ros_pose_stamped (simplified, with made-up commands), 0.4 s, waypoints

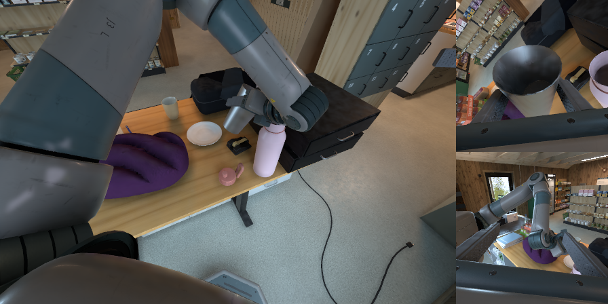R 448 -191 609, -8 99 -7, 98 6 -20, 128. L 600 160 363, 56 65 -52, 39 -75 -53, 81. Camera 130 26 706, 61 23 -76, 36 -93 0
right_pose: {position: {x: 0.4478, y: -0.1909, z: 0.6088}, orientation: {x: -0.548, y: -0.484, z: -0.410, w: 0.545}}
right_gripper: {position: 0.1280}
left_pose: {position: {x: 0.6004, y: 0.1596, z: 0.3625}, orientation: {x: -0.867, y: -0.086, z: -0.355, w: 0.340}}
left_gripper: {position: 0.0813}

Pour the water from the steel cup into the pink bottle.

right_pose: {position: {x: 0.4474, y: -0.1914, z: 0.6089}, orientation: {x: -0.548, y: -0.485, z: -0.410, w: 0.544}}
left_pose: {position: {x: 0.6047, y: 0.1528, z: 0.3600}, orientation: {x: -0.870, y: -0.050, z: -0.340, w: 0.354}}
left_gripper: {position: 0.0712}
